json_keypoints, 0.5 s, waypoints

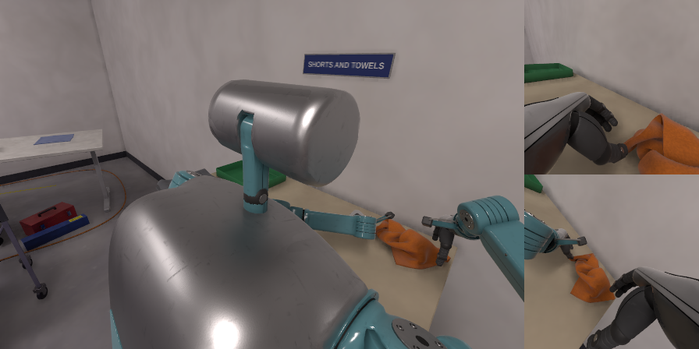R 585 -183 994, 8 3 -100, 94 33 8, 80, tips 15 -1 125, 21 94 125, 4 95 126. L 705 54 866, 68 -20 -70, -34 -94 -7, 34, tips 15 -22 124, 21 -71 125, 4 -71 125. Base. Camera -110 -242 1438, 60 68 -42, 76 -65 2
{"right": {"points": [575.3, -187.2, 1113.5, 537.7, -199.8, 989.7, 631.8, -167.2, 998.2], "thumb": [14.9, -0.5, 124.5], "index": [20.9, 94.1, 125.3], "middle": [3.8, 94.5, 125.5]}, "left": {"points": [623.2, 77.8, 949.9, 696.0, 29.0, 863.6, 714.4, 79.7, 867.4], "thumb": [15.1, -22.4, 124.3], "index": [21.1, -71.3, 125.3], "middle": [4.1, -71.5, 125.2]}, "base": [0.0, 0.0, 0.000]}

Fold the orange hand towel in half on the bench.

{"right": {"points": [575.3, -187.2, 1113.2, 537.9, -199.7, 989.4, 631.6, -167.2, 997.8], "thumb": [15.0, 0.2, 124.5], "index": [20.9, 94.3, 125.2], "middle": [3.8, 94.9, 125.4]}, "left": {"points": [634.1, 71.6, 936.6, 706.7, 22.7, 850.3, 725.2, 73.4, 854.0], "thumb": [15.3, -21.9, 124.3], "index": [21.1, -70.9, 124.8], "middle": [4.1, -71.4, 125.2]}, "base": [0.0, 0.2, 0.000]}
